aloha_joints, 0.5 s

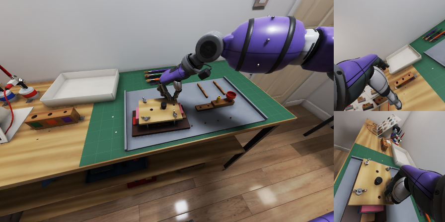R joints 130 53 -103 106 101 -46 -12, 520 -115 103, 0 1 -100, 49 87 1, 5, tips 8 31 124, 20 37 119, 4 64 125, -13 66 124. L joints 140 75 -71 106 87 -94 30, 477 353 328, 0 0 -100, -100 0 0, 96, tips 15 12 123, 21 -106 124, 4 -106 125, -13 -107 122. Torso joints 381. Base. Head -14 48. Camera 178 -19 418, 65 -16 -74, -24 -97 0
[2.447, 1.305, -1.235, 1.844, 1.512, -1.642, 0.525, 1.00, 0.015, 0.012, 0.123, 0.021, -0.106, 0.124, 0.004, -0.106, 0.125, -0.013, -0.107, 0.122, 2.260, 0.920, -1.806, 1.849, 1.770, -0.804, -0.206, 0.05, 0.008, 0.031, 0.124, 0.020, 0.037, 0.119, 0.004, 0.064, 0.125, -0.013, 0.066, 0.124, 0.381, 0.000, 0.000, 0.000, -0.244, 0.837]

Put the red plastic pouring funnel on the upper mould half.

[2.447, 1.304, -1.235, 1.843, 1.512, -1.642, 0.525, 1.00, 0.015, 0.012, 0.123, 0.021, -0.106, 0.124, 0.004, -0.106, 0.125, -0.013, -0.107, 0.122, 2.259, 0.919, -1.806, 1.847, 1.770, -0.803, -0.208, 0.23, 0.014, 0.028, 0.124, 0.021, 0.065, 0.125, 0.004, 0.066, 0.125, -0.012, 0.066, 0.122, 0.381, 0.000, 0.000, 0.000, -0.244, 0.837]
